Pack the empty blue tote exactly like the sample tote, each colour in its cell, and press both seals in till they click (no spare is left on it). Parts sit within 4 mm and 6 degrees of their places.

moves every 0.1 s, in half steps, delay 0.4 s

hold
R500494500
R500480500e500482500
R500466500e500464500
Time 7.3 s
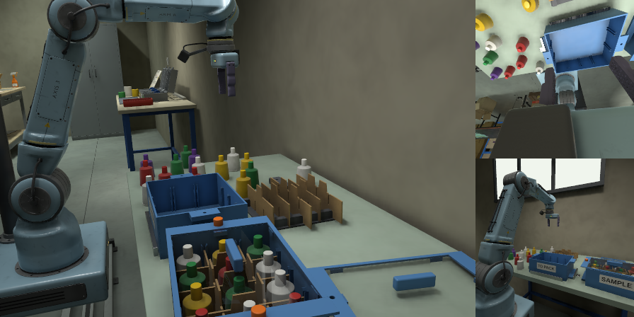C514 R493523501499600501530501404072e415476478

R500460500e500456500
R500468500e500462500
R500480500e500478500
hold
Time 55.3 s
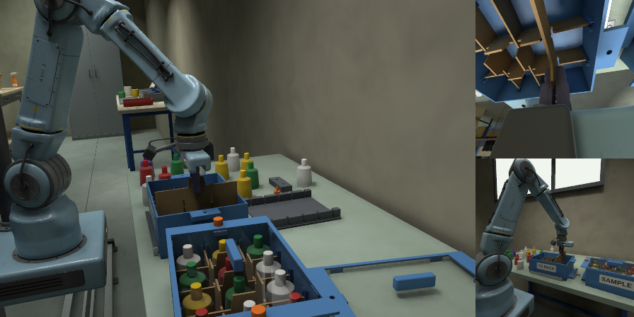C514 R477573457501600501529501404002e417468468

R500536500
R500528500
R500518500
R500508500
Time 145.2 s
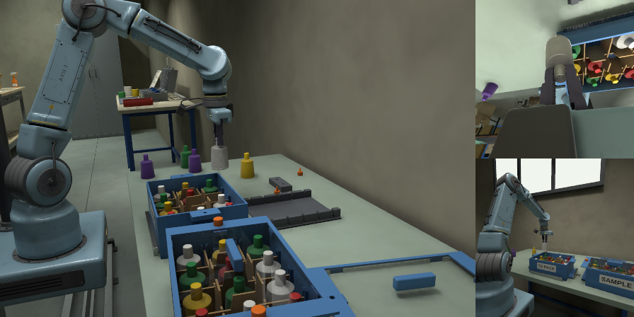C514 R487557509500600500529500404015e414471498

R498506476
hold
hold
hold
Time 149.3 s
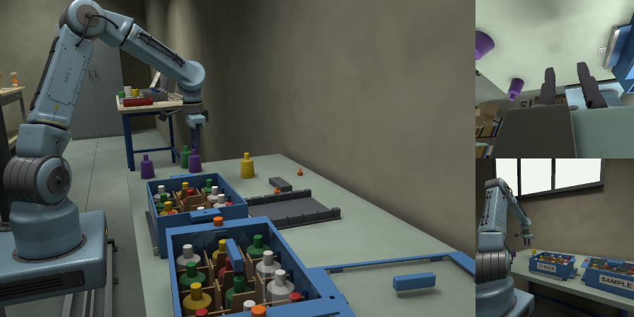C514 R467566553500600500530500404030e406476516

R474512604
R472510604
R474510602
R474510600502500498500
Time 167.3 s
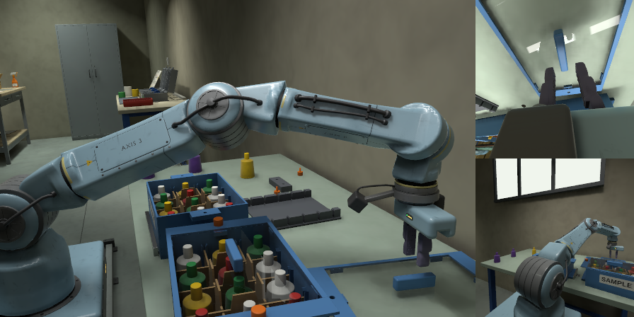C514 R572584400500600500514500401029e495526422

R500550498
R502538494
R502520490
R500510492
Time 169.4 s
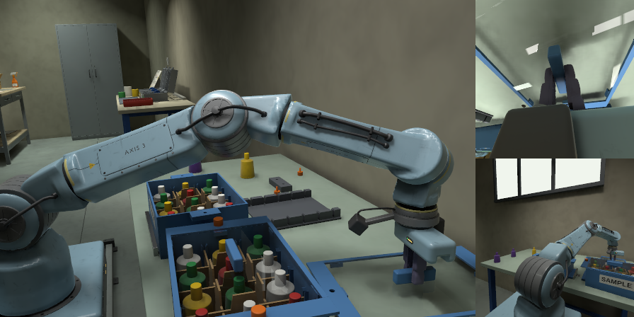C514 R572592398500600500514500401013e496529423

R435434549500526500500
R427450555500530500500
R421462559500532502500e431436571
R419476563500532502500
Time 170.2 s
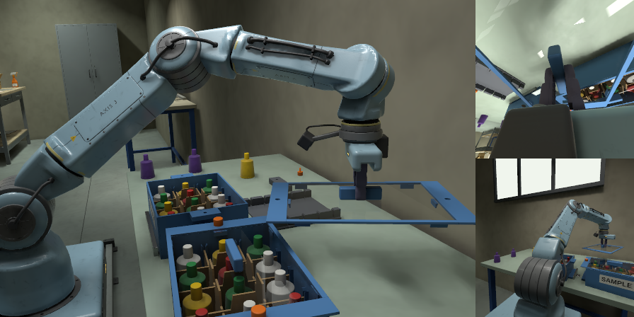C514 R552561414500600500483500401013e475499442

R415506565500534502500e425478555
R415508567500534502500e421478551
R415506565500534500500e421480547
R417508563500534500500e421486545
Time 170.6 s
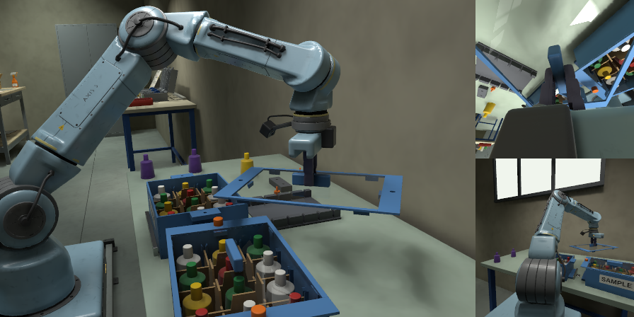C514 R533559428500600500458500409013e459489455

R413508565500534502500e417490543
R415510565500534502500
R415510565500534502500
R417512563500534500500
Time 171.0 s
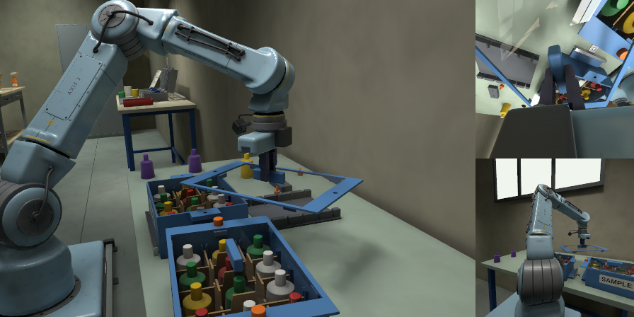C514 R515561441500600501436500423013e442484466

R417514563500534500500
R419516563500532500500e415524547
R425520559500530502500
R445522543500522502500
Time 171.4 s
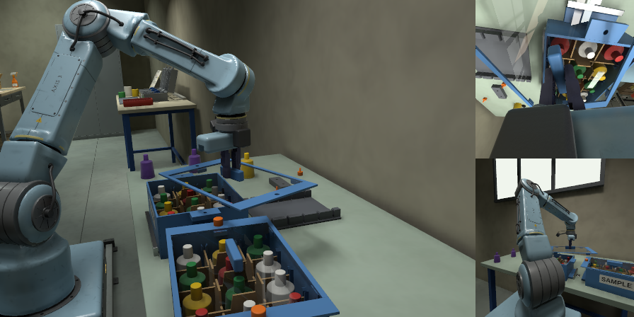C514 R497563456499600501419500442013e423483475

R464522526500514500500
R484514512
R494504504500502500500
hold
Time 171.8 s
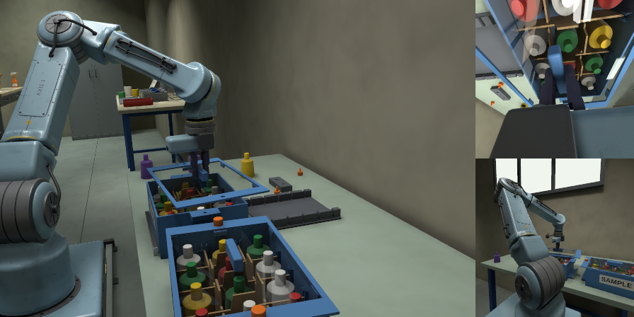C514 R479567469499600501407500464013e405487485

hold
R502506500
R502516500
R502518500
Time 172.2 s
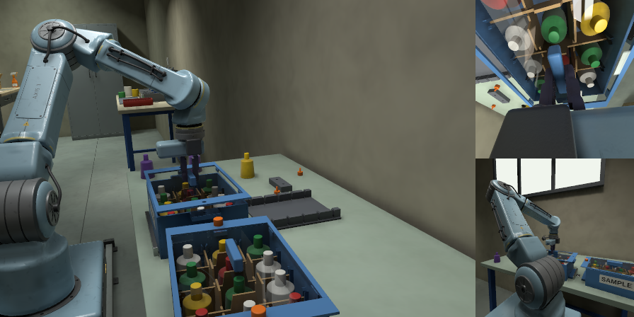C514 R474570472500600501405500470013e400490488

R500514500
R500510500
R500510500
hold
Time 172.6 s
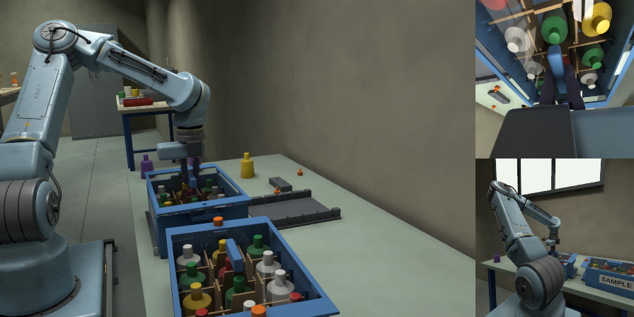C514 R474571472500600501404500470013e401491489

hold
hold
hold
R500500500500500500510
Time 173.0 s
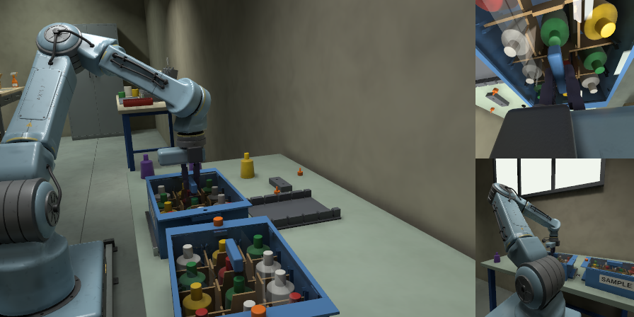C514 R475575473500600501405500470013e402492490

R500500500500500500509
hold
hold
hold
hold
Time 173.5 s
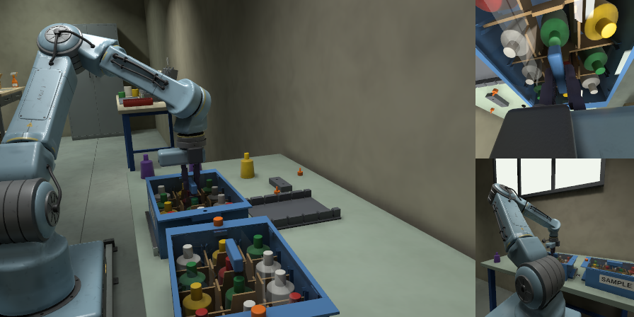C514 R475575473499600501404500470017e402492490

R502478500
R504456500
R504448500
R502454502
R500472500
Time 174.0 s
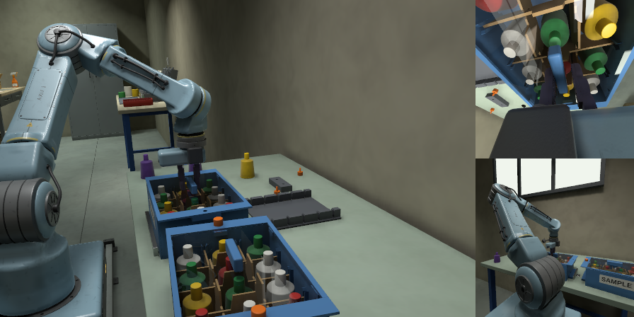C514 R475575473499600501404500470023e402492490

hold
hold
hold
B500502500
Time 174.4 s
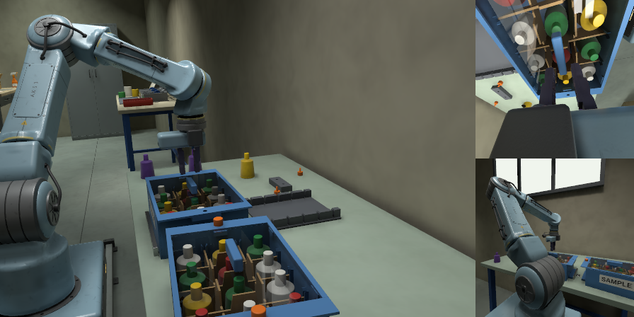C514 R475565473499600501404500470023e399488485

B500508500
B500520500
B500534500
B500546500
B500554500
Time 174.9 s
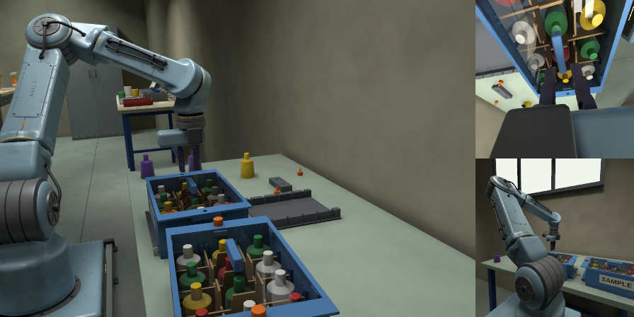C514 R475564473499600501404500470023e399488485

B500557500
B500556500
B500550500
B500541500
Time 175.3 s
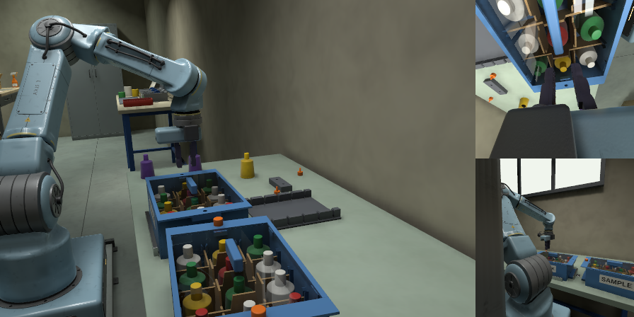C514 R471564486499600501405500470023e395488498

B500529499
B500515499
hold
hold
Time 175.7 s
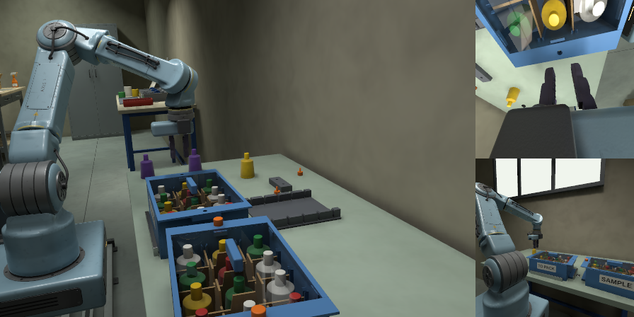C514 R464564509499600501404500470023e388488521

hold
hold
hold
R520504502496502498506
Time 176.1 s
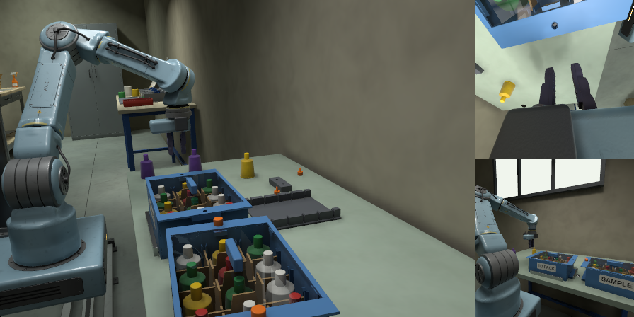C514 R462564516499600501404500471023e386488529

R544510505490504498500
R572516509482504496500
R592518511478506494500
R600520513478508494500
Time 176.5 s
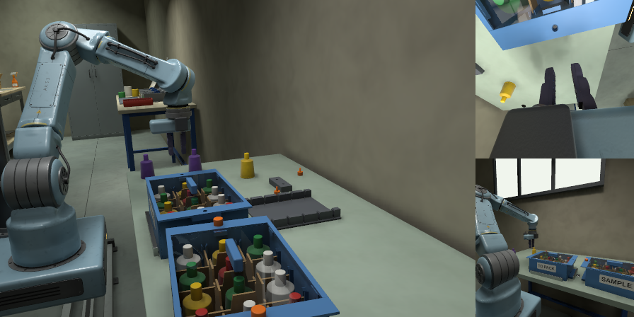C514 R462564516499600501404500471023e386488528

R602520511478508494500
R602520511476506494500e585578537
R602522513476506494500e584582529
R602524513476508494500e586582519
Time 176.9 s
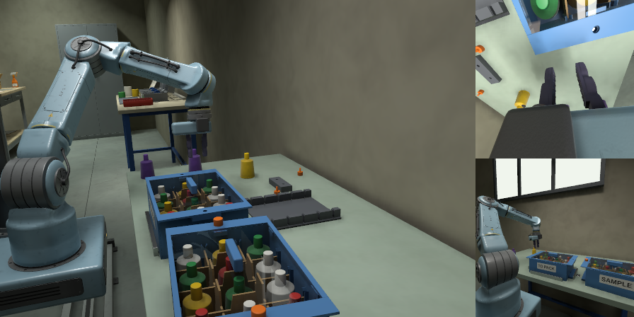C514 R479567518502599487403499475029e397497537

R602526511478508492500
R600532513478506492500
R594540513478506494500
R584552511480506494500
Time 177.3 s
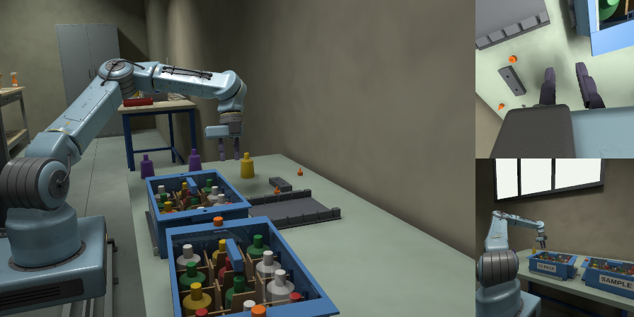C514 R501572521504595469402498481029e416513544

R572562509484504494500
R544556507490502496500
R520542504
R506522502
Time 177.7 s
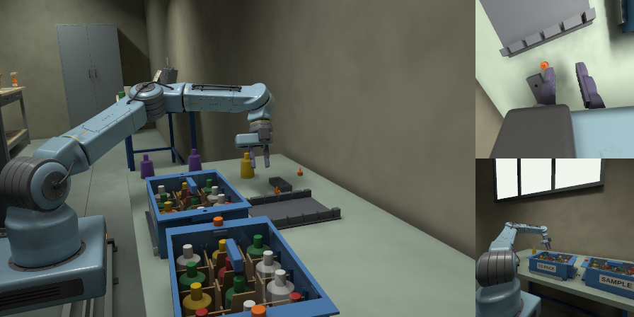C514 R522580523505588453401499486029e436530544

R502508500
hold
hold
hold
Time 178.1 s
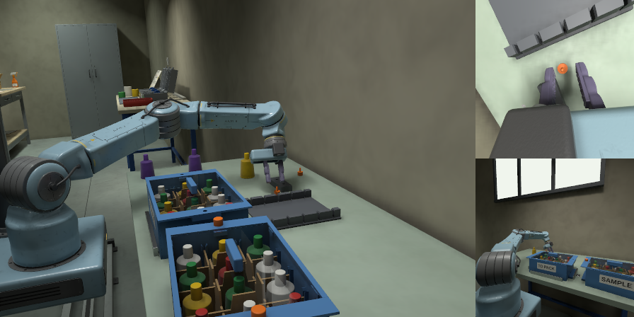C514 R530590524506585447401500488029e446543541

hold
R500500498
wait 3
R502512504
R504524506
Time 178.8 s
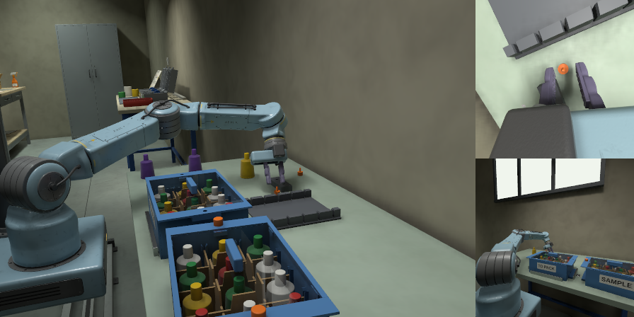C514 R531591524506585448401500488029e446544542

R502532504
R500530502
R496524502
R492514500e490514510
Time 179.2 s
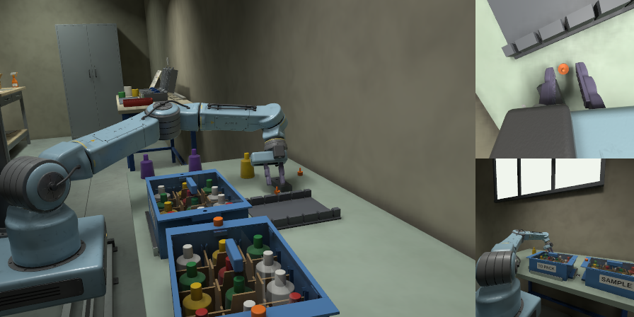C514 R531592524507585448401500488029e447544542

R492506500
hold
hold
R500500500498500500471
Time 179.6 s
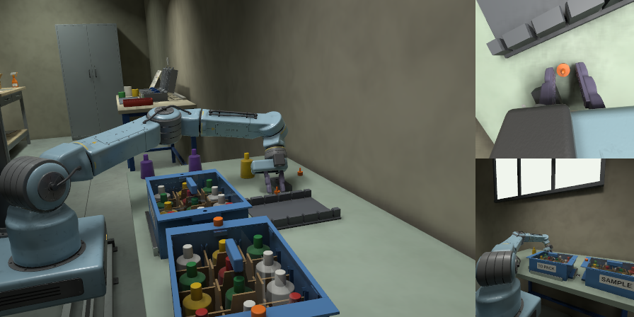C514 R531599525506585448401500488029e447548542

hold
R500500500500500500500
hold
hold
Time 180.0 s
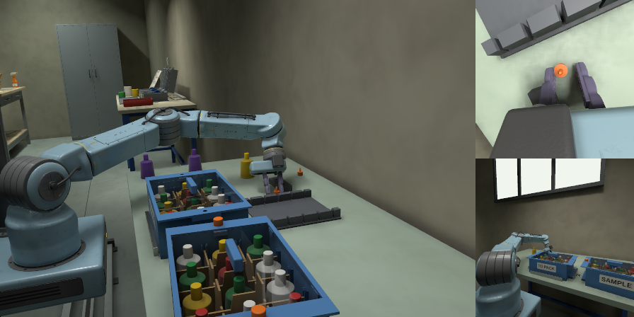C514 R530599525506585448401500488029e446549543

hold
hold
hold
R496480498504500502500
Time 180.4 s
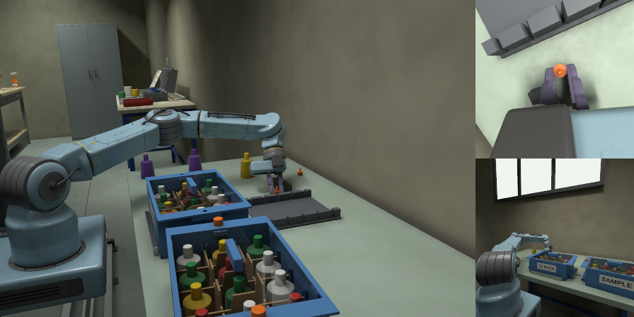C514 R530599525506585447401500488016e446549543

R488458496512498502500
R464442489530498506500
R440440483548496511500
R426444479560494515500
R422452481564494515500
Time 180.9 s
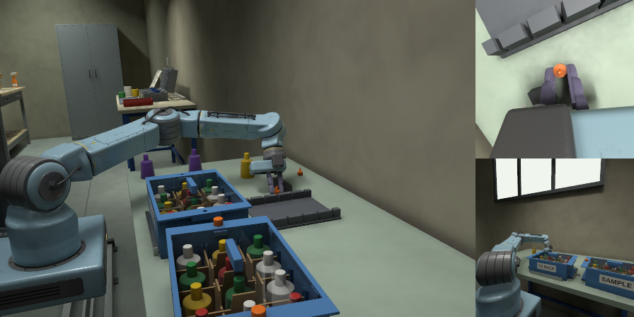C514 R530598524506585448401500488016e445548543

R420456481566496515500e473374434
R420458479566494515500
R422460479566494515500
R420458479566494515500
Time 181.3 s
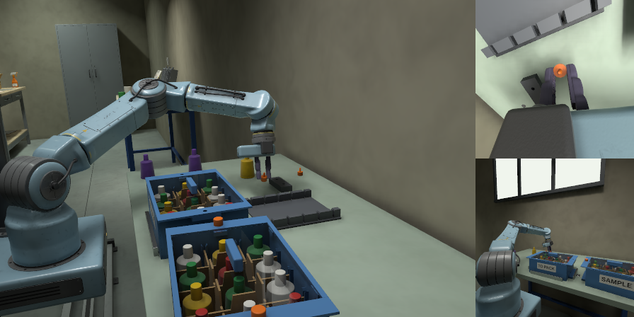C514 R518585521501598478401498484016e437524540

R420460479564494517500
R422462479564492517500e511438398
R428470479562494515500e519458408
R432482479558494513500e527476418
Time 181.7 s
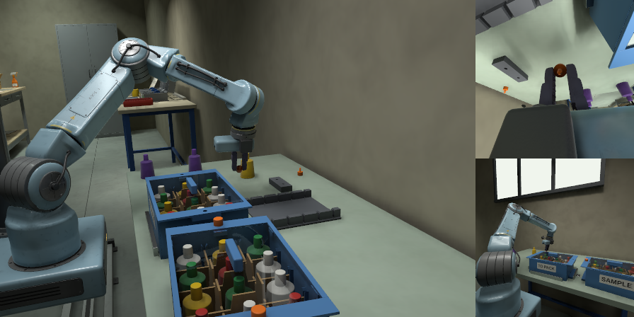C514 R501576517491596527402497479016e432497523

R452500485542496509500
R472516490526498506500
R488516496512498504500
R498506496
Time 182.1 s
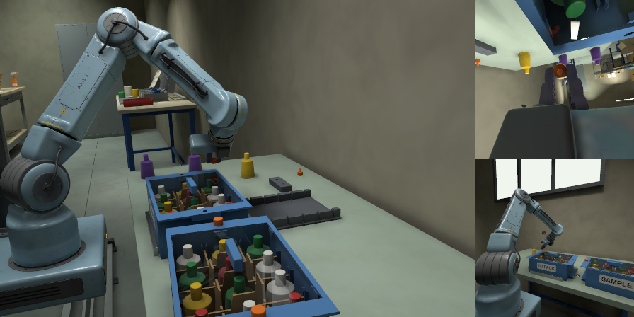C514 R484568513480571567404498473016e433483502

hold
hold
hold
hold
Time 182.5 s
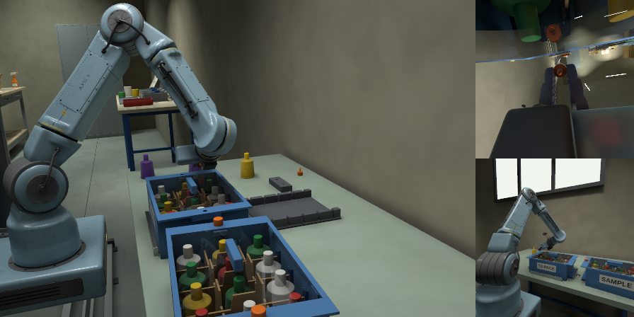C514 R477570510476553581404500471016e439483494

hold
R500502500
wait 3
R502506500
R502512500
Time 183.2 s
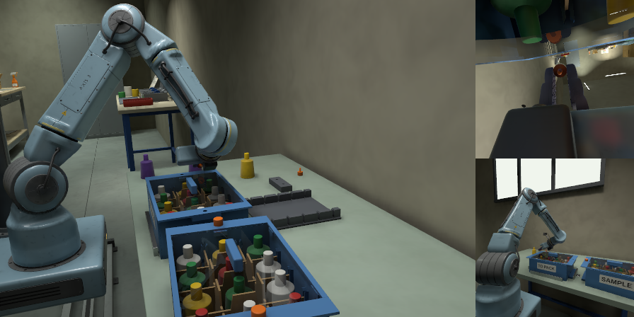C514 R477570510475553581404500471016e439483494

R500514500
R500514500498500500512
hold
hold
hold
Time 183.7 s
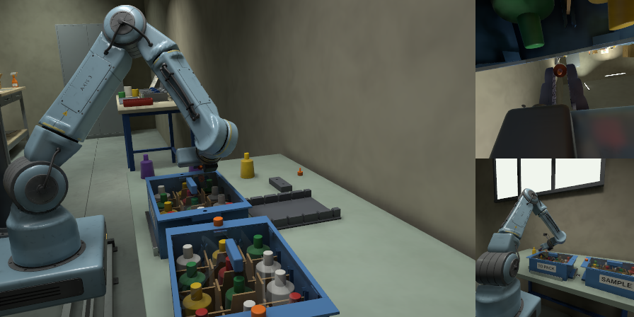C514 R477571510475553581404500471016e440484494

hold
R504494502498500498500
R506488502492500496500
R504490502478500494500
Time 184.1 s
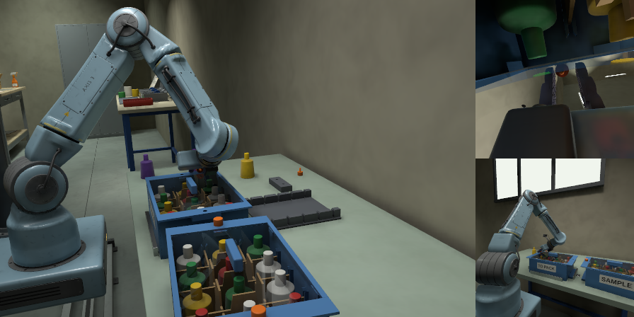C514 R477573510475554580404500471028e441485495

R502496504464500491500
R500500504448500485500e426472531
R500498502436500479500e412462515
R502494500434500477500e414464501
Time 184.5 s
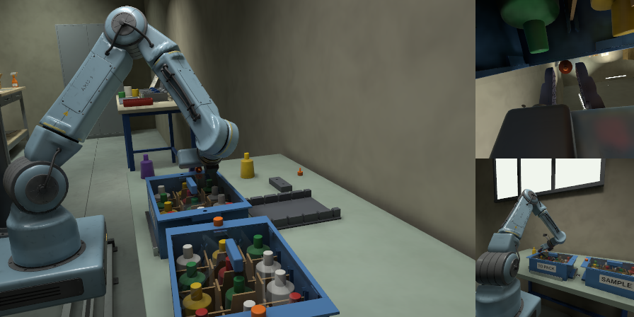C514 R477572510476556580404500471028e439484495

R504494500434500479500e426474499
R504496500434500479500
R502500500436500479500e445508553
R500502500434500479500
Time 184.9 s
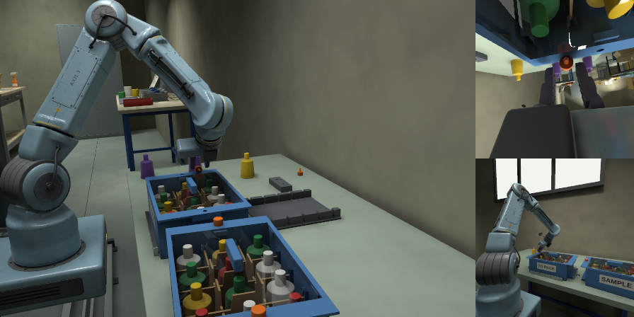C514 R478571511483583553404499470028e425478501

R502502498430500479500
R500502500430500479500
R500500500436500481500
R500498498452500485500
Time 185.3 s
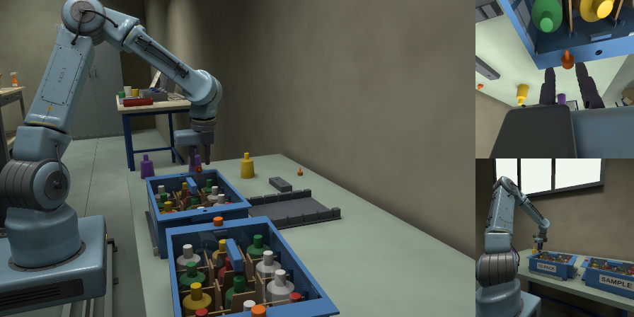C514 R478571511497600507404500470028e410476506

R500498502466500488500
R500500500480500494500
hold
hold
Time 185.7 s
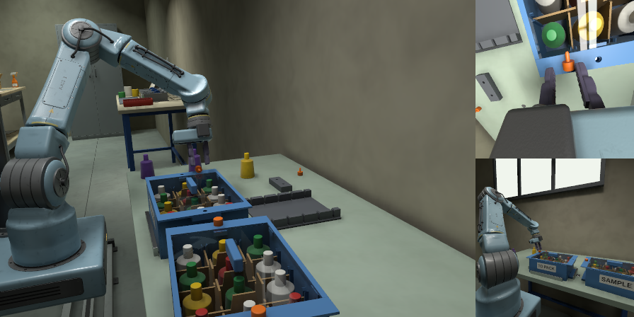C514 R478571510511593464404500470028e399489529

hold
R500500500
R496504498500502500500
R490514496500504500500
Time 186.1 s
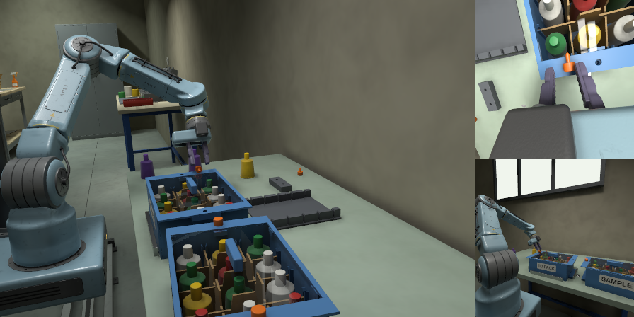C514 R478571510517582445404500470028e395496537

R486520496
R486516496
R490510496
hold
hold
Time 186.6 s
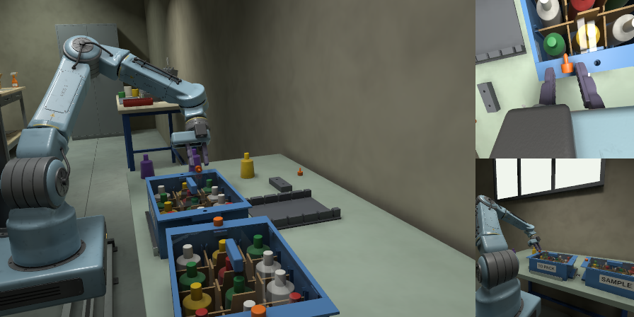C514 R477572510516582445404500472028e395497537

R500500500500500500472
hold
hold
hold
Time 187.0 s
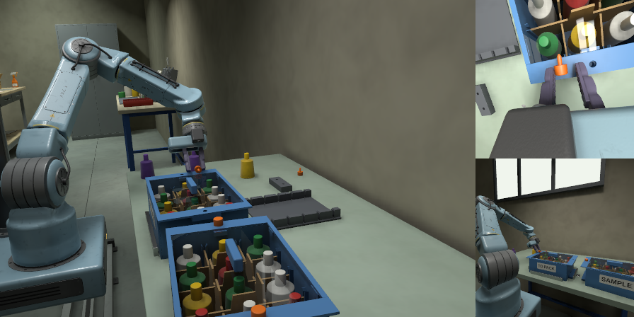C514 R475575509516582445404500472028e394497538

hold
hold
hold
hold
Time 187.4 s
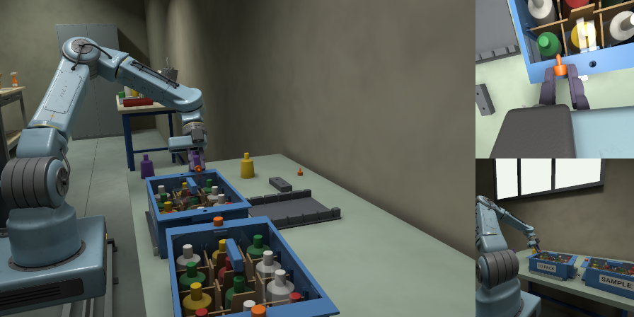C514 R475575509516582445404500472017e394497538

R500484500506500502500
R498472498516500504500
R496474492532500510500
R494482490548500515500
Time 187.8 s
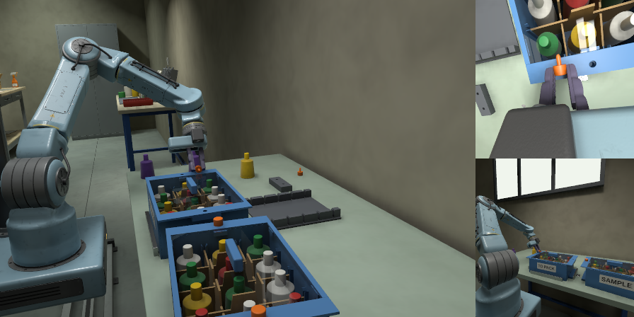C514 R475575509516582445404500472016e394497538

R494490488558500517500
R492494488562500519500
R490496490562500519500
R490496490562500519500
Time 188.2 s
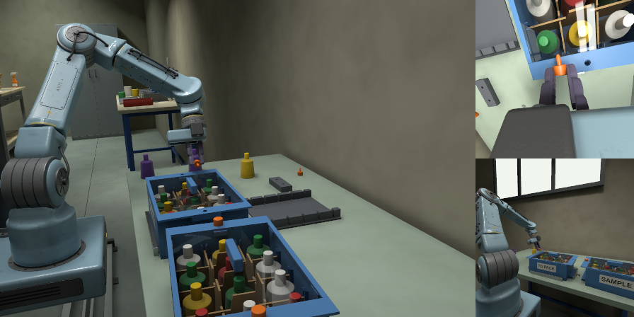C514 R475570509511591460404500472016e395489530

R490496490560498517500e543480425
R492496490558498517500
R492498490556500517500
R494496488558500517500
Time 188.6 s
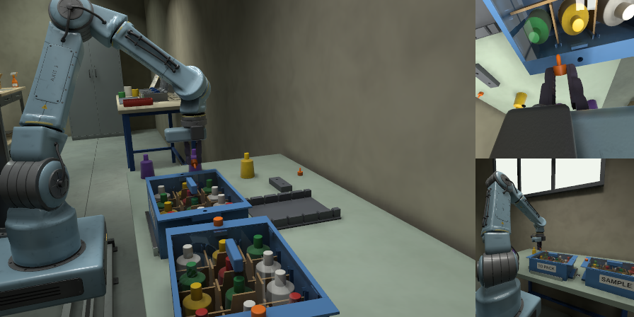C514 R473568506498600505404499472016e405473503

R492496490558500517500
R492498490556500517500
R494502490548498515500
R498506492534498510500
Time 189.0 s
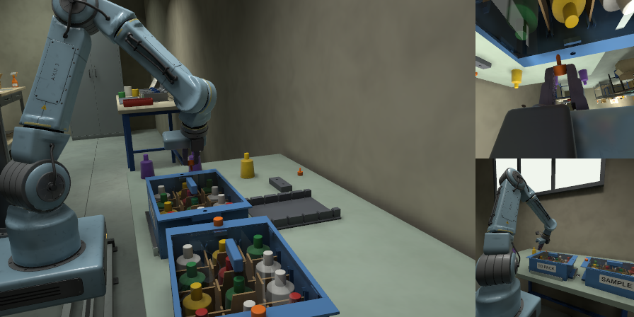C514 R471568504487590542404500471016e414470490

R498508494520500506500
hold
hold
hold
